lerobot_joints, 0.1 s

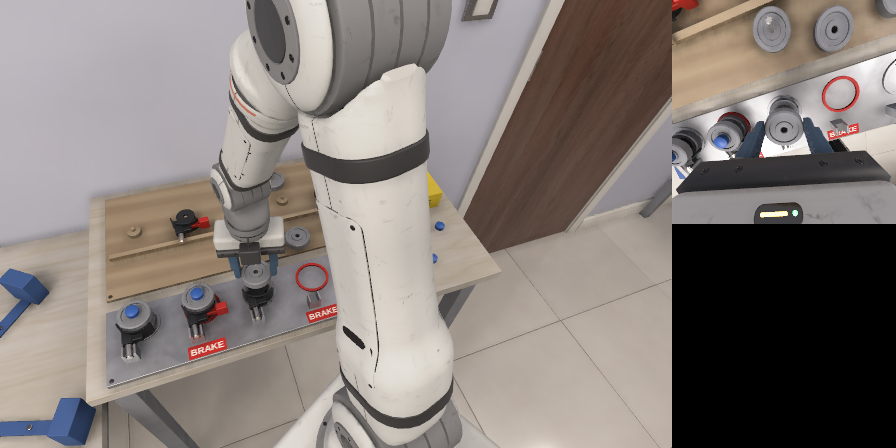R joints 13 16 135 0 29 28, 407 -83 966, 0 0 -100, -65 -76 0, 54. Torso joints 553. Base. Camera 50 155 1594, 39 -52 -76, -74 -66 6
{"j1.pos": 13.3, "j2.pos": 16.1, "j3.pos": 135.3, "j4.pos": -0.3, "j5.pos": 28.8, "j6.pos": 27.7, "grip.pos": 49, "t1.pos": 552.5, "forward.pos": 0.0, "left.pos": 0.0, "turn_left.pos": 0.0}

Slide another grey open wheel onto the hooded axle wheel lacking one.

{"j1.pos": 13.3, "j2.pos": 17.2, "j3.pos": 135.5, "j4.pos": -0.3, "j5.pos": 27.6, "j6.pos": 27.7, "grip.pos": 40, "t1.pos": 552.6, "forward.pos": 0.0, "left.pos": 0.0, "turn_left.pos": 0.0}
